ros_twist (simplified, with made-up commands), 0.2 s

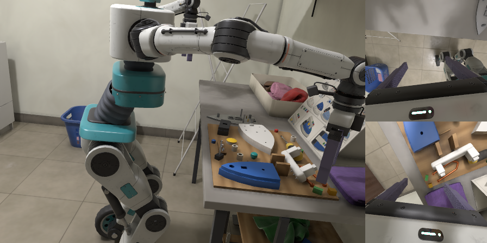R 508 -548 90, 0 0 -100, 71 70 0, 122. L 300 355 211, 0 0 -100, 0 -100 0, 128. Base. Camera -32 -1151 451, 21 91 -36, 98 -19 10

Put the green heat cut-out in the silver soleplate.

right_twist: {linear: {x: 0.003, y: 0.003, z: 0.019}, angular: {x: 0.00, y: 0.00, z: -0.06}}
right_gripper: {position: 0.088}
left_twist: {linear: {x: 0.000, y: 0.000, z: 0.000}, angular: {x: 0.00, y: 0.00, z: 0.00}}
left_gripper: {position: 0.128}
cmd_vel: {linear: {x: 0.000, y: 0.000}, angular: {z: 0.00}}
